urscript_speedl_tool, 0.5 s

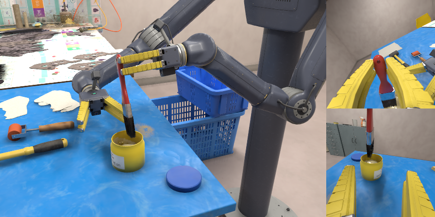R -174 432 793, 41 17 -89, -91 0 -42, 110. L -113 244 756, -93 9 -34, -29 36 89, 25. Camera 523, 0 44 90, 100 0 0

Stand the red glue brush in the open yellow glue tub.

speedl(in_tool([0.000, 0.000, 0.000, 0.00, 0.00, 0.00]), a=5) # right
rq_move(0) # right
speedl(in_tool([0.007, 0.011, -0.013, 0.03, 0.09, -0.03]), a=5) # left
rq_move(253) # left
